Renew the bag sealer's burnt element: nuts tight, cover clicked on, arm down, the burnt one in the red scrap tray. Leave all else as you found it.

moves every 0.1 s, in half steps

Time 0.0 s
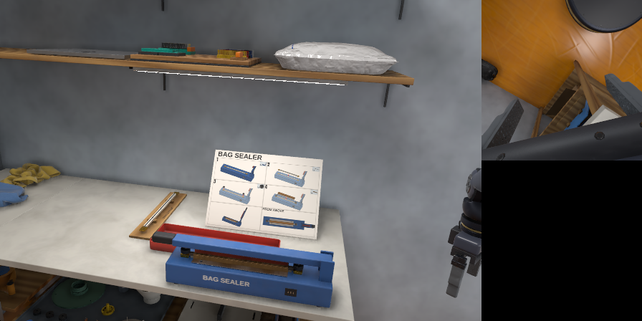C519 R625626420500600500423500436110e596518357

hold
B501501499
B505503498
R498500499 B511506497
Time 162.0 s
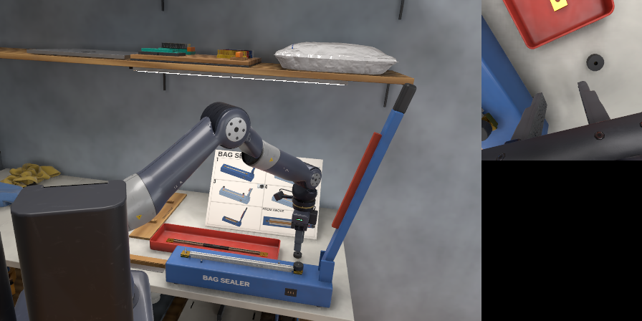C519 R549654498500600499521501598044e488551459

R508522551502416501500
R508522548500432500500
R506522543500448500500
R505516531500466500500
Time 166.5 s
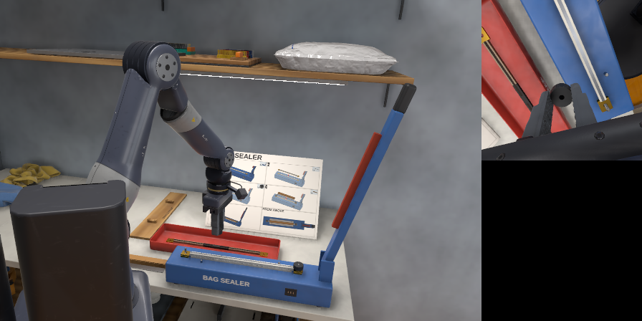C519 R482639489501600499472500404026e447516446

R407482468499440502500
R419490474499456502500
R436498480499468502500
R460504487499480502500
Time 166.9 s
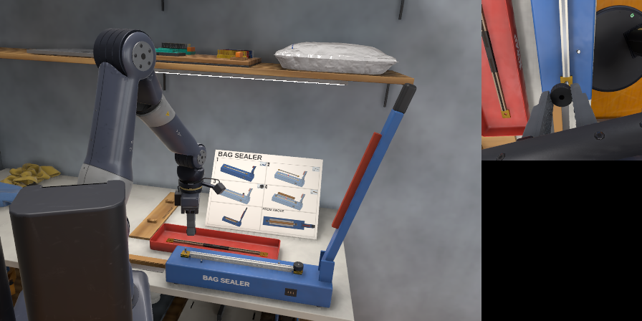C519 R464636483501600499508499400026e437512438

R479506492501490503500
R493504496
R498502499500498500500
R500500500
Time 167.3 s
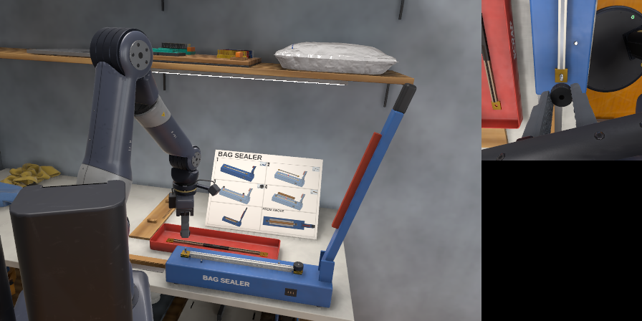C519 R462637482500600500513499401026e436511438

hold
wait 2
R502500501
hold
hold
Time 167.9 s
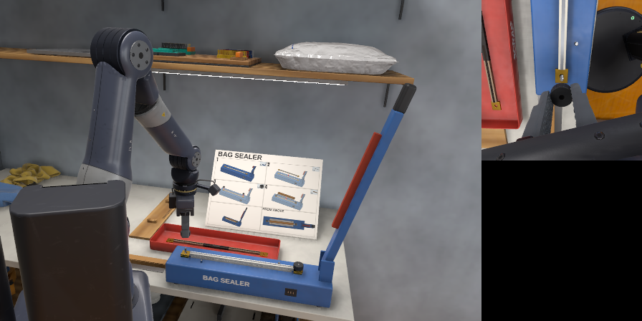C519 R462637482500600499513499401026e436511438

R500512500
R500524500
R500534500500502500500
R498536499
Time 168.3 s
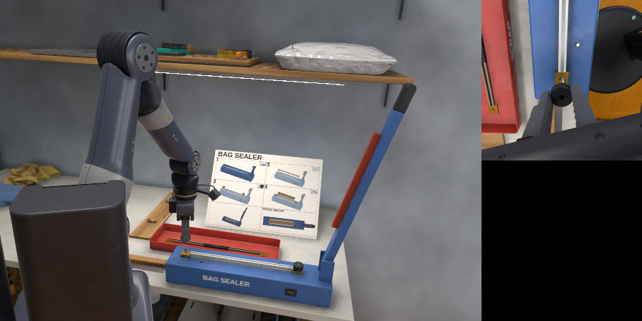C519 R462642482500600499513499401026e439513442

R498530499
R501520498
R501516498
R500512500
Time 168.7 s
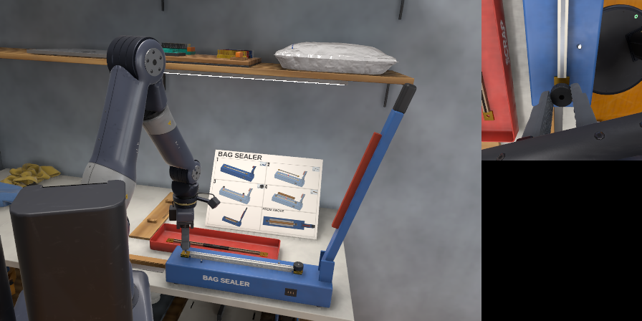C519 R462648482500600499512499401026e441515447

R500506500
hold
hold
R498506499
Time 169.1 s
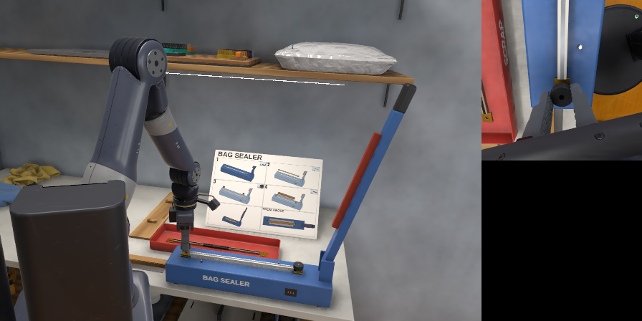C519 R462649482500600499512499401026e442515447

R498512499
R500512500
R500508500500508500500
R499504502500546500500
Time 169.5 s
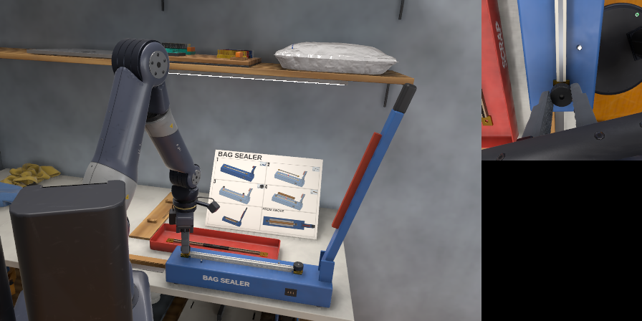C519 R462650482500600499506499400026e442516449

R499504502500590500500
R499504502500610500500
R499504502501612498500
R497504501501614498500
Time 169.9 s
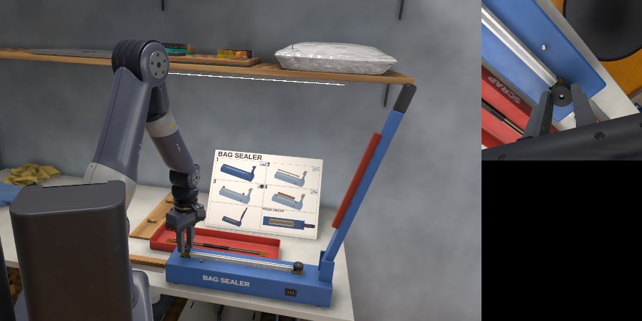C519 R462650482501600500432500427026e442516449

R497504501500614500500
R497504501500614500500
R498504499500614500500
R498504499500614500500
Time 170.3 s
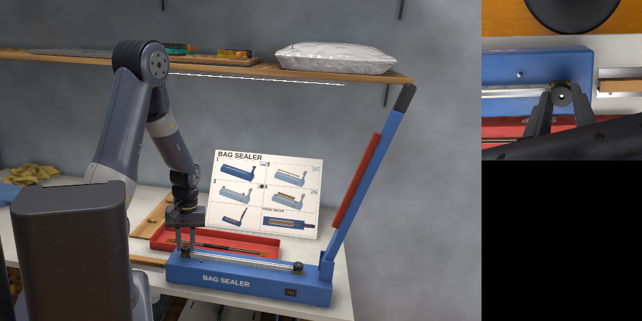C519 R462650482500600500400500504026e443516449

R497504501501614498500
R497504501501614498500
R497504501500614500500
R497504501500612500500
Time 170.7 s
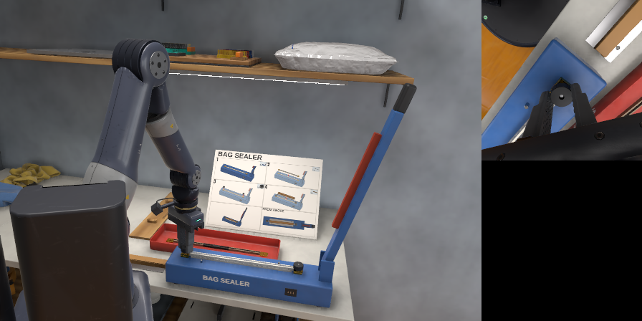C519 R462650482500600500437500578026e443516449

R497504501501614498500
R497504501500614500500
R497504501500614500500
R497504501500614500500
